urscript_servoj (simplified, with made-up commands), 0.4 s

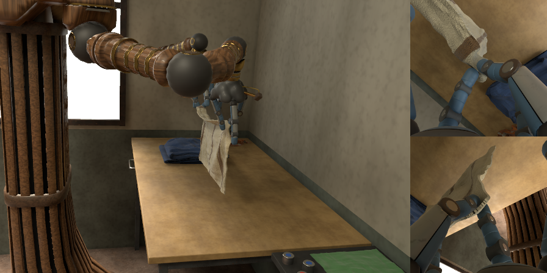R joints 63 84 -85 127 92 -84 -117, 552 -208 1164, 4 23 -97, -100 1 -4, 0, tips 0 -11 182, 116 0 177, 0 8 183, -116 0 177. L joints 60 76 -80 127 88 -93 67, 553 185 1163, 4 -23 -97, -100 -1 -4, 2, tips 0 10 180, 116 0 177, 2 -12 179, -115 0 177. Torso joints 453. Base. Camera 133 -1509 1484, 25 93 -26, 97 -24 7
right: servoj([1.1067, 1.4693, -1.4858, 2.2191, 1.6086, -1.4733, -2.0335])
right: rq_move(255)
right: set_thumb([0.000, -0.011, 0.182])
right: set_index([0.116, 0.000, 0.177])
right: set_middle([0.000, 0.008, 0.183])
right: set_ring([-0.116, 0.000, 0.177])
left: servoj([1.0401, 1.3333, -1.4033, 2.2222, 1.5341, -1.6186, 1.1613])
left: rq_move(252)
left: set_thumb([0.000, 0.010, 0.180])
left: set_index([0.116, 0.000, 0.177])
left: set_middle([0.002, -0.012, 0.179])
left: set_ring([-0.115, 0.000, 0.177])
set_torso([0.453])
set_base([0.000, 0.000, 0.0000])

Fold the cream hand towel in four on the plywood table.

right: servoj([1.1056, 1.4871, -1.5049, 2.2399, 1.6531, -1.4927, -2.0079])
right: set_thumb([0.000, 0.008, 0.171])
right: set_middle([0.000, -0.018, 0.169])
left: servoj([1.0367, 1.3392, -1.4162, 2.2407, 1.5785, -1.6535, 1.1919])
left: rq_move(255)
left: set_thumb([0.000, -0.005, 0.171])
left: set_middle([0.000, 0.008, 0.167])
set_torso([0.451])
set_base([0.000, 0.000, 0.0001])
